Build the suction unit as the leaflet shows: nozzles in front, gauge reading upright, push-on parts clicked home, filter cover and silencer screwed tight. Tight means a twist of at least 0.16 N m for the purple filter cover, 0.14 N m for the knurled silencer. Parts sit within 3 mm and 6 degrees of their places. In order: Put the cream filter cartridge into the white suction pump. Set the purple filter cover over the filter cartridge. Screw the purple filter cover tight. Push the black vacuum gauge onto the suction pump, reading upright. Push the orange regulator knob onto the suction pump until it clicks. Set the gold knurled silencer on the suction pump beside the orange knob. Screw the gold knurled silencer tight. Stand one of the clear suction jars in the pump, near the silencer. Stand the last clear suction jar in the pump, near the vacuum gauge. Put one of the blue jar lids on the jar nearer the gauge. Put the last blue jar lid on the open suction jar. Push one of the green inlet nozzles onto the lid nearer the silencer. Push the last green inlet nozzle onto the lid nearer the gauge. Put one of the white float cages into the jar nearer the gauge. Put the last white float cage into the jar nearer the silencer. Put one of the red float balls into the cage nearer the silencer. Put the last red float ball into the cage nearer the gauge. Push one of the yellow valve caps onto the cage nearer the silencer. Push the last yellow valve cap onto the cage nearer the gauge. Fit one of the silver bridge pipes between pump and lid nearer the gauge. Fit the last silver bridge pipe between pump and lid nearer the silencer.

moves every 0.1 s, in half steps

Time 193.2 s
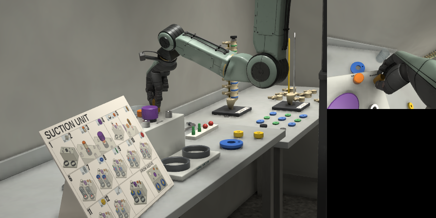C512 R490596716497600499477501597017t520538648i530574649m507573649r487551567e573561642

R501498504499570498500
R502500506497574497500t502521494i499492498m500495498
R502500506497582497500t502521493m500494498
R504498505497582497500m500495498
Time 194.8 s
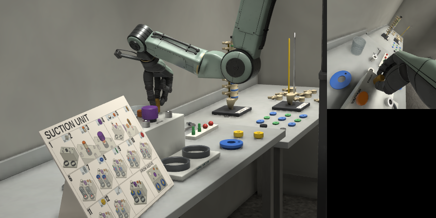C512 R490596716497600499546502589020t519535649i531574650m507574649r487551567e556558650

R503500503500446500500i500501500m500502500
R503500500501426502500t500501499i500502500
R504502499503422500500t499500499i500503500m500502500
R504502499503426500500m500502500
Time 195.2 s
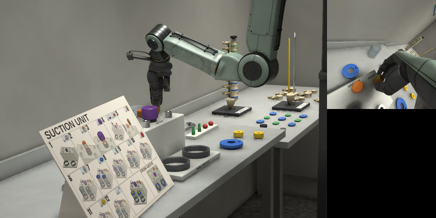C512 R490596717498600499503501600024t519533649i531576649m507575649r487551567e567560645

R502500499501430502500
R500500500501432502500
R500502500501436502500
R500502500501440502500
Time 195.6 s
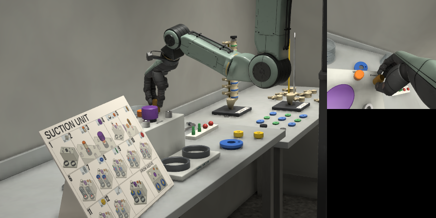C512 R490596717498600499448500586025t518533648i531577649m507577649r487551567e575561641

R502500499501440502500
R502500499501440502500t501500500i500501500m500501500r500499504
R500500500501442502500r500499506
R498500501501442502500i500502500m501502501r500499506
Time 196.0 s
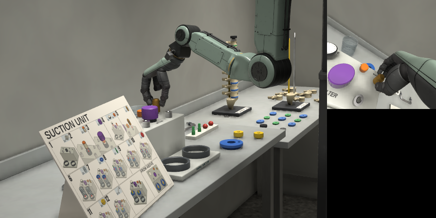C512 R490596716498600499416498554026t519533648i531578649m507578649r487550572e575561641

R500500500500440500500r500499507
R502502499500438500500r500499506
R500500500501434502500
R500500500500430500500r500499502
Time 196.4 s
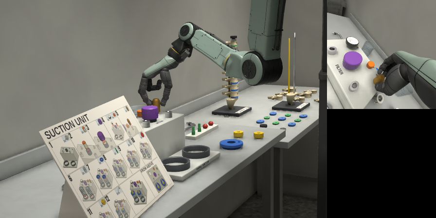C512 R490596716497600500401497514027t519533648i531579649m508579650r487549578e570560648

R500500500500426500500
R500500500500420500500
R502500499502414499500
R502500499502410499500
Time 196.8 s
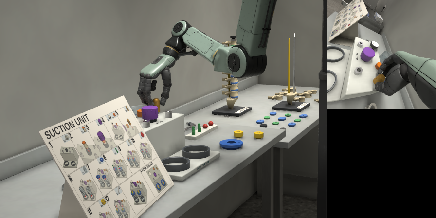C512 R491596716497600500415498447027t519533648i531579649m508579650r487548579e562557663

R500500500500432500500
R500498500499470498500
R502500499
hold
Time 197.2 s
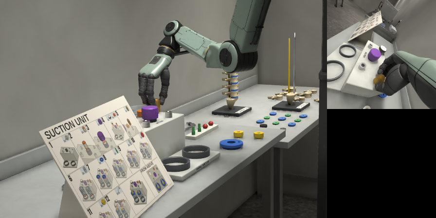C512 R491596716497600499429497430027t519533648i531579649m508579650r487548579e556554671

R502500499500500500500
hold
Rt500502500m500498500
R500500500500504500500t500504500i500497500m500495500
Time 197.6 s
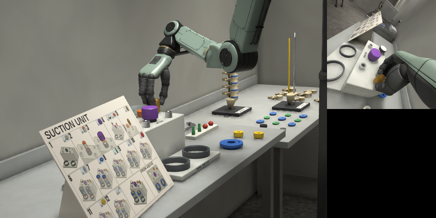C512 R491596716497600499429497430026t519534648i531579649m508578650r487548579e556554671

R499500498500514500500t500504500
R499500498499548498500t500504500i500497500
R500500500499580498500t500499500i500497501m499500500
R502500499497588500500t502515496i499495499m499493497r500500499
